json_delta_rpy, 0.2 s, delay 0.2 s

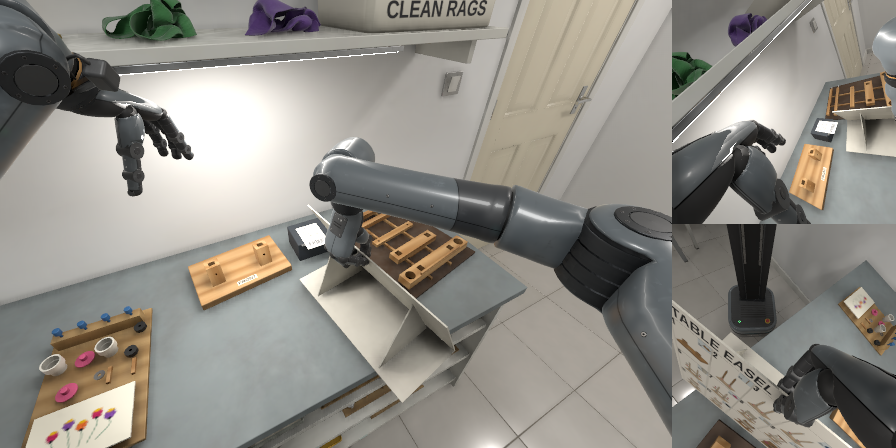R 574 13 266, 41 -41 -81, -61 54 -58, 0, tips 16 39 123, 24 52 125, 6 51 124, -13 50 121. L 502 341 490, 0 0 -100, -100 0 0, 96, tips 17 13 122, 29 -106 123, 6 -107 125, -18 -107 121. Base. Head 8 38. Camera 136 12 699, 78 11 -62, 14 -99 0

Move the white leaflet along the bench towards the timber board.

{"right": {"position": {"x": 0.7, "y": 0.2, "z": -6.1}}}
